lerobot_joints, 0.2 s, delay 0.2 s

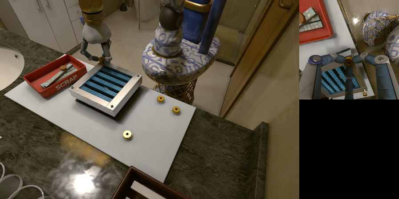R joints 6 7 0 114 0 59 -146, 433 -43 86, 1 0 -100, -76 65 -1, 22, tips 0 -19 132, 16 9 133, -17 10 133. Torso joints 401. Camera 722 414 481, -51 -39 -77, -65 76 4
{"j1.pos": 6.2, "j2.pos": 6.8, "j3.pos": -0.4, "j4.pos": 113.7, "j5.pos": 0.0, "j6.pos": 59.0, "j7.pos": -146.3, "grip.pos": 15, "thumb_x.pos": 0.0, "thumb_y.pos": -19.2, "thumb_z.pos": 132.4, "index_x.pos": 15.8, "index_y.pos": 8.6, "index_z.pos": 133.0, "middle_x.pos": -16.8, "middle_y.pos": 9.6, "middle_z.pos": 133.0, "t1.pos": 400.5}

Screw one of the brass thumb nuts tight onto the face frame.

{"j1.pos": 3.0, "j2.pos": 7.0, "j3.pos": -3.7, "j4.pos": 113.7, "j5.pos": 0.3, "j6.pos": 58.9, "j7.pos": -96.7, "grip.pos": 4, "thumb_x.pos": 0.0, "thumb_y.pos": -17.0, "thumb_z.pos": 131.0, "index_x.pos": 10.0, "index_y.pos": 6.7, "index_z.pos": 129.9, "middle_x.pos": -11.3, "middle_y.pos": 6.5, "middle_z.pos": 129.9, "t1.pos": 400.5}
